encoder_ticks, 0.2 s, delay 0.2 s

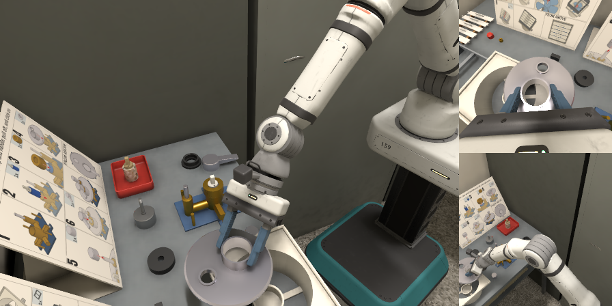R joints 4 40 99 82 15 81, 758 4 110, 63 21 -75, 32 -95 0, 58. Torso joints 498. Base. Camera 975 290 633, -46 -63 -63, -80 60 -3
2098,2504,3169,2981,2221,2964,58,498,0,0,2048

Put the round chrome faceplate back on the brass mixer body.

2136,2443,3198,2860,2228,3090,48,498,0,0,2048
